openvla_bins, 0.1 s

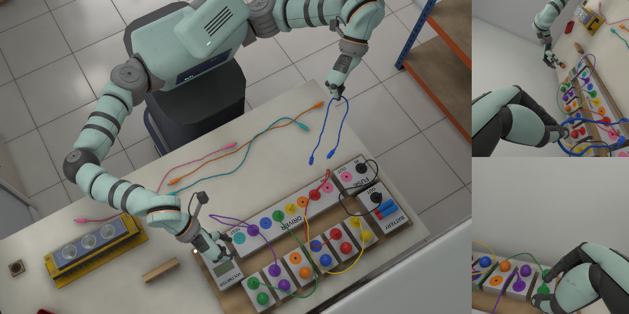R -12 217 1166, 60 10 79, 35 86 -37, 10, tips 13 23 105, 13 55 105, 6 36 63. L 246 -142 1144, 23 61 76, 62 -69 37, 0, tips 19 -33 105, 15 -39 104, 5 -38 52. Base. Camera 2180, -1 -39 -92

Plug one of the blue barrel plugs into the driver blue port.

128 128 128 128 128 128 34 128 128 128 128 128 128 128 128 128 129 130 135 130 130 128 2 128 128 128 128 128 128 128 128 128 128 128 128
